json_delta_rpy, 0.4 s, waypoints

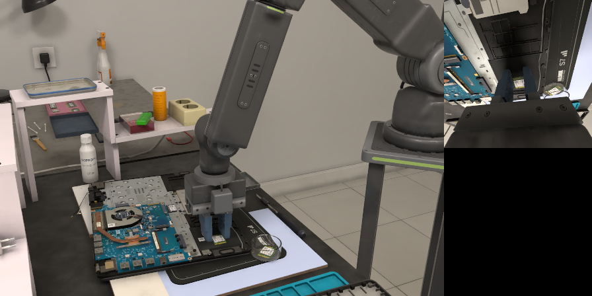R 322 216 32, 0 0 -100, -77 -64 0, 22. Camera 42 901 477, 34 -87 -36, -93 -36 0

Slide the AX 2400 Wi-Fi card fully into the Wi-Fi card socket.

{"arm": {"position": {"x": 32.1, "y": 8.1, "z": 39.8}, "rotation": {"roll": 0.5, "pitch": -3.4, "yaw": 0.5}, "grip": 0.19}}
